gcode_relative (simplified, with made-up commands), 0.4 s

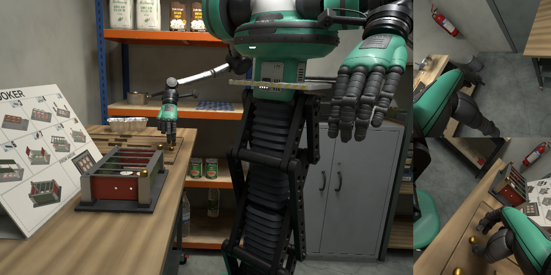R 125 -355 915, 0 0 -100, 74 67 0, 28, tips 15 25 124, 24 68 126, 7 68 125, -10 40 66, -21 39 59. L 393 337 1114, 0 1 -100, -100 1 0, 96, tips 15 12 123, 21 -106 124, 4 -106 125, -13 -107 122, -28 -104 102. Base. Camera 852 445 1191, -74 -63 -24, -66 75 3

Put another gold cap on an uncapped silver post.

T1 G91 G1 X4.4 Y0.8 Z-28.1 A-0.4 B-0.4 C0.5 S27.8
